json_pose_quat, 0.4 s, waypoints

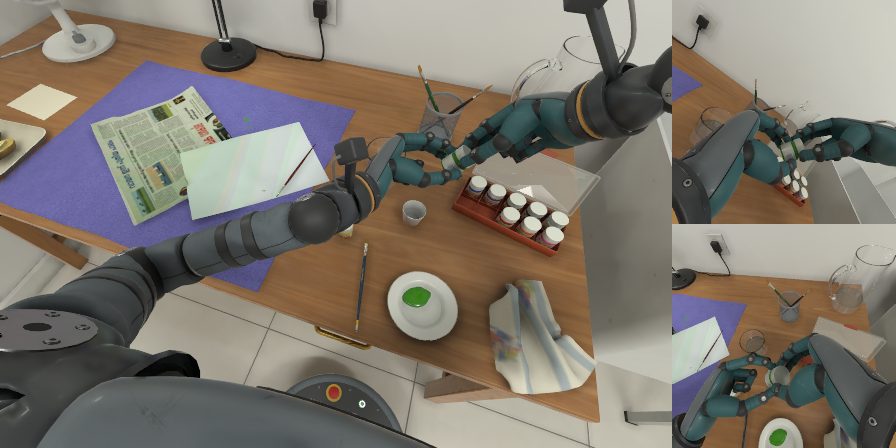R 472 -57 969, -21 57 -79, 94 -11 -32, 23, tips 15 27 124, 23 65 126, 6 65 125, -10 42 56, -22 42 51. L 465 -35 948, 33 -93 -17, -94 -34 0, 22, tips 16 -27 124, 23 -64 125, 6 -65 125, -10 -43 56, -22 -42 50. Camera 120 22 1280, 50 17 -85, 32 -95 0
{"right": {"position": [0.472, -0.057, 0.969], "rotation": [0.304, -0.736, -0.595, -0.106], "gripper": 0.023, "thumb": [0.015, 0.027, 0.124], "index": [0.023, 0.065, 0.126], "middle": [0.006, 0.065, 0.125], "ring": [-0.010, 0.042, 0.056], "little": [-0.022, 0.042, 0.051]}, "left": {"position": [0.465, -0.035, 0.948], "rotation": [0.373, 0.625, -0.438, 0.527], "gripper": 0.022, "thumb": [0.016, -0.027, 0.124], "index": [0.023, -0.064, 0.125], "middle": [0.006, -0.065, 0.125], "ring": [-0.010, -0.043, 0.056], "little": [-0.022, -0.042, 0.050]}}

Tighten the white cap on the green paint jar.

{"right": {"position": [0.471, -0.054, 0.970], "rotation": [0.312, -0.787, -0.527, -0.077], "gripper": 0.009, "thumb": [0.019, 0.065, 0.108], "index": [0.021, 0.045, 0.118], "middle": [0.005, 0.047, 0.117], "ring": [-0.010, 0.043, 0.056], "little": [-0.021, 0.041, 0.051]}, "left": {"position": [0.465, -0.035, 0.949], "rotation": [0.373, 0.626, -0.440, 0.525], "gripper": 0.008, "thumb": [0.018, -0.064, 0.108], "index": [0.021, -0.048, 0.119], "middle": [0.006, -0.047, 0.116], "little": [-0.022, -0.042, 0.051]}}
